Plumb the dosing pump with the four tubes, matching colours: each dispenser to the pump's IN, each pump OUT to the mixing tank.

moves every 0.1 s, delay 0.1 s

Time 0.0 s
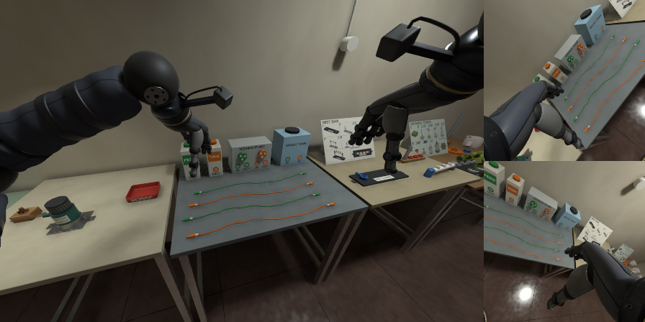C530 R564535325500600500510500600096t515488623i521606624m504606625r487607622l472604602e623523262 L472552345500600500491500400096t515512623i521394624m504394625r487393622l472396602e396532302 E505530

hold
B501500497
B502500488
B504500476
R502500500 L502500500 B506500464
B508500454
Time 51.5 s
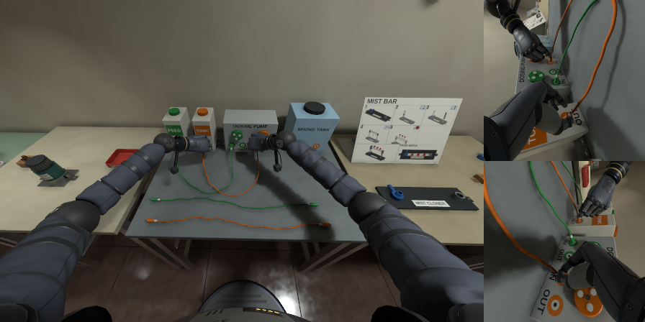C547 R517632397508575566401500512000t517534626i517547624m507545565r490542559l478541553e583599301 L454632397496571570400500495011t515472624i515435625m507457574r490460566l479461559e398595293 E500547

hold
R503502508
hold
L500503503
L500504504
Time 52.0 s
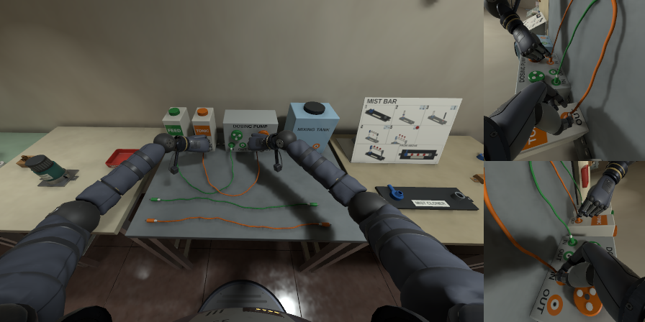C547 R517632397508575566401500512000t518536627i517548624m507545565r490542559l478541553e583599302 L454632397496571571400500495011t515472624i515435625m507457574r490460566l479461559e398595293 E500547

hold
L500502503
L500502503
hold
R503502508t498513496i501494498
R502502503t499505499i500498499
R501501498t500499500i500501500
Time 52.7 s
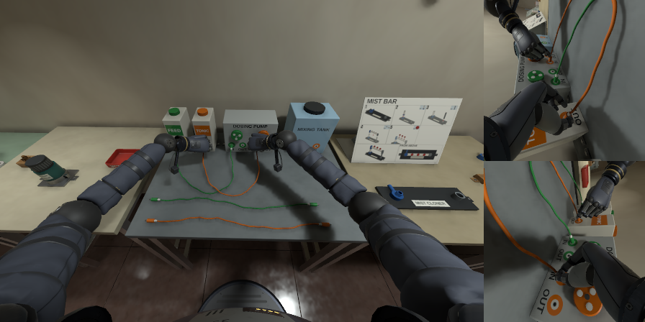C547 R517632397508575566401500512000t518536626i517548625m507545565r490542559l478541553e583599301 L454632397496571570400500495011t515472624i515435625m507457574r490460566l479461559e399595294 E500547

R501501497t500497500i499502501
R501501498t500496500i499507502m500500501r500500501l500500501
R501497498501498500500t499492499i498518501m500499505r500498503l501498503
R501494498503495500500t498493498i498522499m500500506l500499504
R502491498504493500500t498495498i498515499m500500506r500498503l500500503
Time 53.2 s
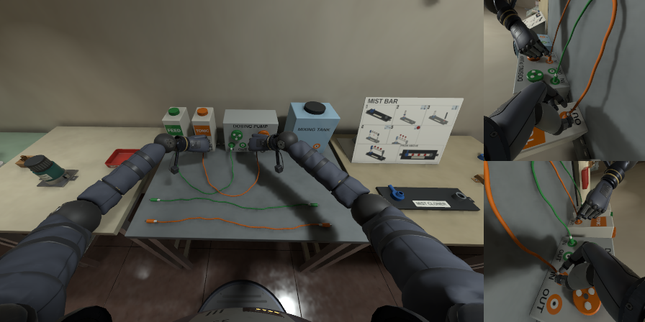C547 R517631395507574567400500510005t517531626i516556625m507544568r490541560l478540555e584599299 L454633397496571570400500495011t515472624i515435625m507457574r490460566l479461559e399595293 E500547

R502492498504493500500t498499499i499506500m500500502r500500502l500500503
R501495499m500500502r500500502
Ri500498501r500500502
R499499500m500500502r500500502
Rr500500502l501500501
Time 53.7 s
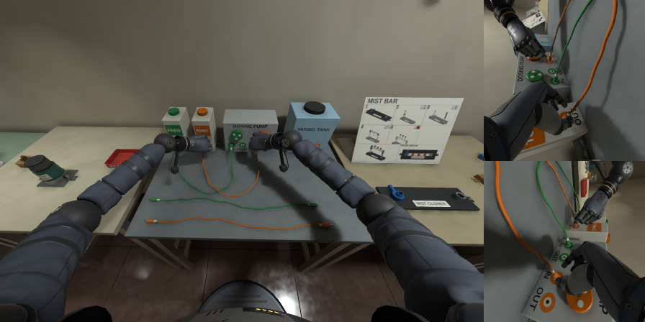C547 R517628395502571571400500502012t515528625i515566625m507544572r490540564l478540558e587598299 L454633397496571570400500495011t515472624i515435625m507457574r490460566l479461559e399595293 E500547

R500500500501500500500
R501506501503499500500m499499501r500501501l500499501
R501512501505497500500
R500514501
R500512501
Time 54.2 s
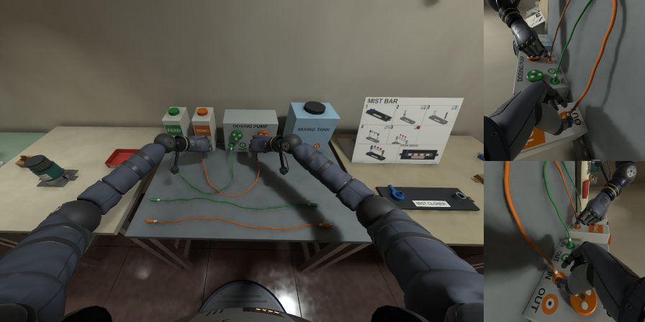C547 R517631395500567574400500500011t515528625i515565625m506543574r490540566l478539560e587599298 L454633397496571570400500495011t515472624i515435625m507457574r490460566l479461559e399595293 E500547

R500507500501500500500l501500500
hold
hold
hold
Rt500505500i500497500
Rt500506500i500495500
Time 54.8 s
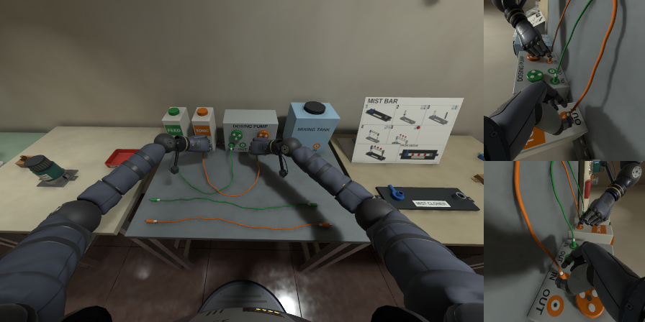C547 R518633395500566575400500500011t515528625i515565625m506543574r490540566l479539560e587601297 L454633397496571570400500495011t515472624i515435625m507457574r490460566l479461559e399595293 E500547

Rt500506500i500495500
Rt500506500i501494500
Rt500506500i501495500
Rt500506500i501495500
Rt500501499i500496500
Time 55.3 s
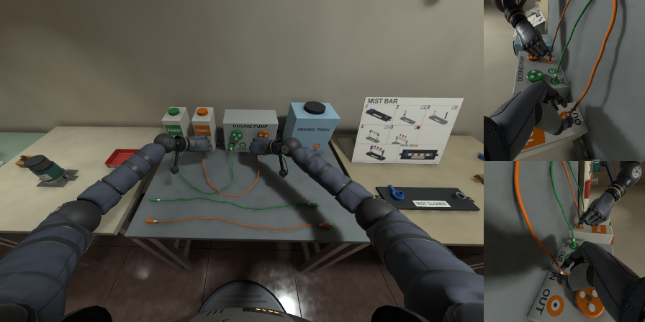C547 R518633395500567575400500500000t515536625i516558626m506543574r490540566l479539560e587601297 L454633397496571570400500495011t515472624i515435625m507457574r490460566l479461559e399595293 E500547

Rt500505498i500495498
Rt500508497i501492497m501500497r500500497l500500498
hold
Rt500507498i501495498m500500497r500500497l501500497
Rt500506499i501496499m500500497r500500497l501500497
